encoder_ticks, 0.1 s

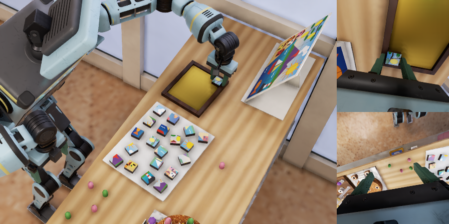R joints 152 58 -92 127 -60 100 -109, 357 -244 224, 0 0 -100, 0 100 0, 110. L joints 127 66 -105 80 -85 84 -78, 533 498 32, -1 -1 -100, -100 3 1, 43. Torso joints 382. Base. Camera 1023 -700 1579, -29 50 -81, 82 57 5
3779,2711,1004,3495,1369,3188,812,110,3497,2796,859,2960,1082,3008,1162,43,382,0,0,2048

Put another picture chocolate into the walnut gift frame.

3779,2712,1004,3495,1369,3188,812,110,3506,2795,864,2963,1083,3022,1165,43,382,0,0,2048
